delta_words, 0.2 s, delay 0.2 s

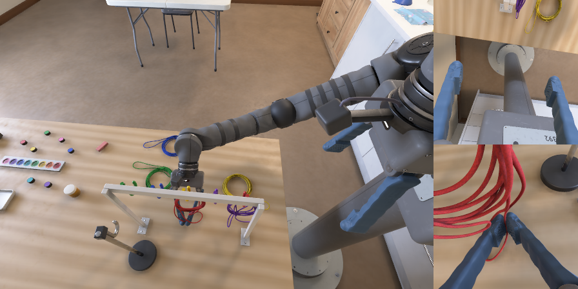R -101 671 183, -6 67 -74, -100 -2 7, 0. L 206 302 144, 0 100 0, 12 0 99, 124. Camera 707, 0 81 59, 100 0 0

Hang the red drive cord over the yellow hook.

R right 9 up 58 away 75 tipaway 5 ccw 15 tipleft 10 close 1 L right 0
